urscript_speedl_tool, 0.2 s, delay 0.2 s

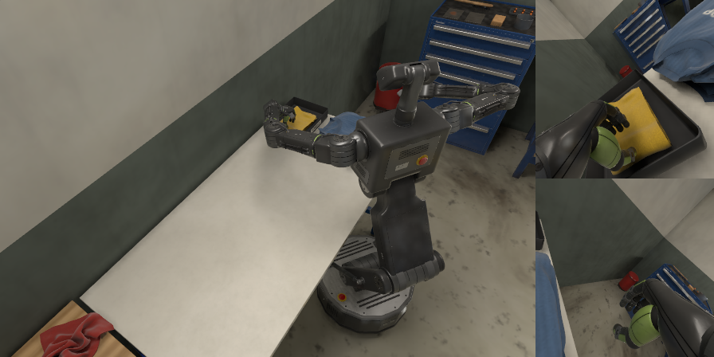R 612 1093 1499, -1 98 21, -3 -21 98, 31, tips 15 24 124, 21 70 125, 4 70 125, -13 71 122, -28 73 109. L 47 1223 1552, 8 99 12, -57 15 -81, 35, tips 15 -22 124, 21 -72 125, 4 -72 125, -13 -72 121, -28 -75 109. Base. Camera 1294, -4 73 69, 100 6 0

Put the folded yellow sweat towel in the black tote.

speedl(in_tool([0.000, 0.000, 0.000, 0.00, 0.00, 0.00]), a=5) # right
rq_move(171) # right
set_thumb([0.000, 0.000, 0.000]) # right
set_index([0.000, 0.000, 0.000]) # right
set_middle([0.000, 0.000, 0.000]) # right
set_ring([0.000, 0.000, 0.000]) # right
set_little([0.000, 0.000, 0.000]) # right
speedl(in_tool([-0.005, 0.007, -0.063, -0.16, -0.01, 0.00]), a=5) # left
rq_move(151) # left
set_thumb([0.000, 0.000, 0.000]) # left
set_index([0.000, 0.000, 0.000]) # left
set_middle([0.000, 0.000, 0.000]) # left
set_ring([0.000, 0.000, 0.000]) # left
set_little([0.000, -0.013, 0.000]) # left
set_base([0.000, 0.000, 0.00])
